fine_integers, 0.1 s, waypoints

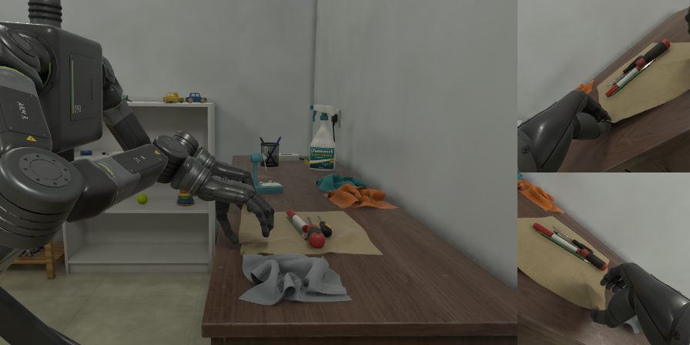R 450 -163 835, 33 0 -95, 95 -1 33, 48, tips 15 15 125, 21 78 126, 4 78 125, -13 79 122, -28 81 109. L 446 80 823, 35 -1 -94, -94 1 -35, 0, tips 15 -42 125, 21 -54 127, 3 -48 126, -13 -47 122, -27 -49 110. Base. Camera 429 -964 1108, 5 98 -18, 100 -4 1
44969,-16319,83506,20509,20289,3399,4850,1539,1472,12466,2088,7818,12551,400,7825,12502,-1278,7877,12195,-2768,8079,10923,44582,7955,82299,-20217,20409,-3678,0,1548,-4153,12530,2144,-5444,12652,296,-4794,12572,-1283,-4713,12207,-2716,-4898,10959,0,0,0

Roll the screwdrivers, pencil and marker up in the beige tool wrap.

49010,-15497,86506,21668,20538,2037,4848,1532,1485,12467,2084,7825,12548,404,7842,12504,-1283,7883,12192,-2760,8099,10921,44617,7903,82277,-20259,20447,-3555,0,1675,-6426,11594,1973,-3969,12031,441,-4098,12192,-1282,-4794,12205,-2750,-4938,10957,16,34,1
